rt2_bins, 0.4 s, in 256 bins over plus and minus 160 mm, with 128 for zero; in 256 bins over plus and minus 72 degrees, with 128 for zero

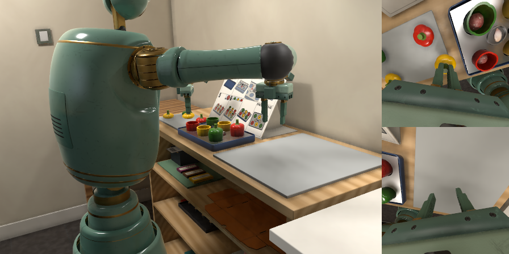R 477 -306 933, -1 0 -100, 34 -94 0, 51. L 468 194 886, 0 0 -100, -66 -75 0, 11. Base. Camera -380 -1092 1244, 53 80 -27, 82 -57 -6

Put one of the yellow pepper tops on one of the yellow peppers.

0 128 128 128 128 128 128 138 148 41 156 128 128 129 237 128 128 128
